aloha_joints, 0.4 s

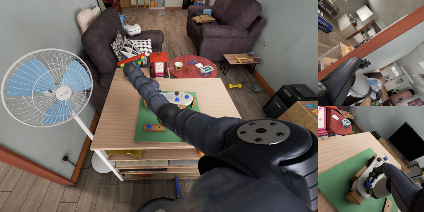R joints 50 7 -4 49 -29 -110 102, 615 -378 895, 0 0 -100, -40 -92 0, 18, tips 14 30 125, 24 63 125, 6 63 125, -10 43 56, -22 42 51. L joints 18 28 51 119 82 -78 68, 459 419 1292, 52 -84 13, -85 -52 3, 96, tips 15 12 123, 21 -106 124, 4 -106 125, -13 -107 122, -28 -104 102. Torso joints 758. Base. Head -37 49. Camera 112 -47 1467, 53 -40 -75, -60 -80 0
[0.313, 0.491, 0.898, 2.072, 1.439, -1.358, 1.185, 1.00, 0.015, 0.012, 0.123, 0.021, -0.106, 0.124, 0.004, -0.106, 0.125, -0.013, -0.107, 0.122, -0.028, -0.104, 0.102, 0.874, 0.121, -0.067, 0.848, -0.507, -1.918, 1.783, 0.18, 0.014, 0.030, 0.125, 0.024, 0.063, 0.125, 0.006, 0.063, 0.125, -0.010, 0.043, 0.056, -0.022, 0.042, 0.051, 0.758, 0.000, 0.000, 0.000, -0.648, 0.850]

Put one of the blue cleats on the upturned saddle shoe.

[0.313, 0.491, 0.898, 2.072, 1.439, -1.358, 1.185, 1.00, 0.015, 0.012, 0.123, 0.021, -0.106, 0.124, 0.004, -0.106, 0.125, -0.013, -0.107, 0.122, -0.028, -0.104, 0.102, 0.869, 0.124, -0.068, 0.861, -0.505, -1.921, 1.774, 0.25, 0.014, 0.027, 0.125, 0.024, 0.066, 0.125, 0.006, 0.067, 0.125, -0.010, 0.043, 0.056, -0.021, 0.042, 0.051, 0.758, 0.000, 0.000, 0.000, -0.647, 0.850]
